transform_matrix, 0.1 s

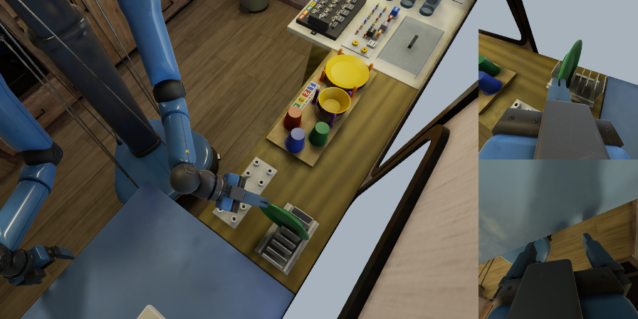R 399 -432 806, 0 0 -100, 0 -100 0, 94. L 671 144 921, 67 58 -47, 55 -81 -20, 2. Base. Camera 800 -14 1671, -33 23 -91, 64 77 -3
right matrix: 1.000 0.000 -0.001 0.399 0.000 -1.000 0.000 -0.432 -0.001 0.000 -1.000 0.806; gripper: 0.094
left matrix: 0.492 0.553 0.672 0.671 0.122 -0.808 0.576 0.144 0.862 -0.201 -0.466 0.921; gripper: 0.002
base: 0.000 0.000 0.000

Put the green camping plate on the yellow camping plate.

right matrix: 1.000 0.000 0.000 0.399 0.000 -1.000 0.000 -0.431 0.000 0.000 -1.000 0.806
left matrix: 0.490 0.556 0.671 0.638 0.121 -0.806 0.580 0.137 0.863 -0.202 -0.462 0.951; gripper: 0.000
